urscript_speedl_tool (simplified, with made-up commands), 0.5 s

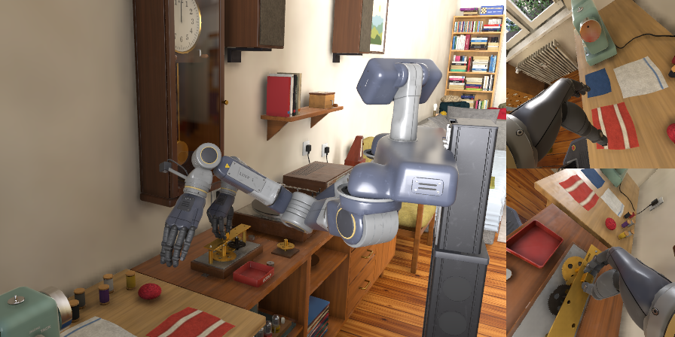R -88 598 1488, 6 99 11, -52 13 -85, 15, tips 16 31 125, 24 61 126, 7 61 125, -10 41 57, -21 40 52. L -180 461 1046, -7 99 14, 32 -11 94, 96, tips 15 12 123, 21 -106 124, 4 -106 125, -13 -107 122, -28 -104 102. Base. Camera 709, 0 24 97, 100 -2 0

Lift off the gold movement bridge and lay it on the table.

right: speedl(in_tool([0.000, -0.004, -0.024, 0.02, 0.00, -0.02]), a=5)
right: rq_move(254)
right: set_thumb([0.000, 0.000, 0.000])
right: set_index([0.000, 0.000, 0.000])
right: set_middle([0.000, 0.000, 0.000])
right: set_ring([0.001, 0.003, -0.001])
right: set_little([0.000, 0.000, 0.000])
left: speedl(in_tool([0.000, 0.000, 0.000, 0.00, 0.00, 0.00]), a=5)
left: rq_move(0)
left: set_thumb([0.000, 0.000, 0.000])
left: set_index([0.000, 0.000, 0.000])
left: set_middle([0.000, 0.000, 0.000])
left: set_ring([0.000, 0.000, 0.000])
left: set_little([0.000, 0.000, 0.000])
set_base([0.000, 0.000, 0.000])
